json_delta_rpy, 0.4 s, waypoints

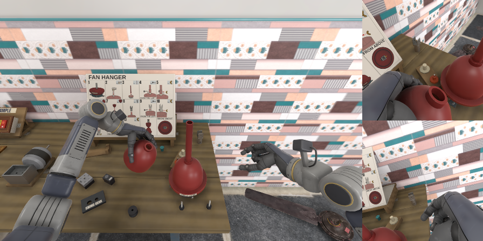R 470 -199 971, 27 74 -62, 94 -34 1, 29, tips 15 17 125, 15 77 125, 6 43 75, -10 41 65, -22 39 59. L 567 143 900, -41 -32 -85, -80 58 17, 96, tips 13 15 122, 21 -101 125, 4 -106 125, -12 -108 121, -27 -100 105. Base. Head 0 36. Camera 121 0 1378, 81 0 -59, 0 -100 0

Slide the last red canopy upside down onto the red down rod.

{"right": {"position": {"x": -0.2, "y": -0.2, "z": 0.1}, "thumb": {"thumb_x": 0.2, "thumb_y": 0.0, "thumb_z": 0.0}, "index": {"index_x": 0.0, "index_y": -0.3, "index_z": 0.1}, "middle": {"middle_x": -0.8, "middle_y": 0.0, "middle_z": -0.4}, "ring": {"ring_x": 0.0, "ring_y": 0.0, "ring_z": -0.3}, "little": {"little_x": 0.6, "little_y": 0.1, "little_z": -0.1}}, "left": {"position": {"x": 20.0, "y": -22.4, "z": 58.4}, "rotation": {"roll": 24.6, "pitch": -5.4, "yaw": -14.4}, "grip": 0.92, "thumb": {"thumb_x": -4.0, "thumb_y": -14.1, "thumb_z": 2.1}, "index": {"index_x": -0.5, "index_y": 9.3, "index_z": 2.0}, "middle": {"middle_x": 1.1, "middle_y": 8.3, "middle_z": 1.0}, "ring": {"ring_x": 0.9, "ring_y": 5.5, "ring_z": 1.5}, "little": {"little_x": 1.0, "little_y": -3.0, "little_z": -2.0}}, "base": {"forward": 0.0, "left": -0.1, "turn_left": 0.0}}
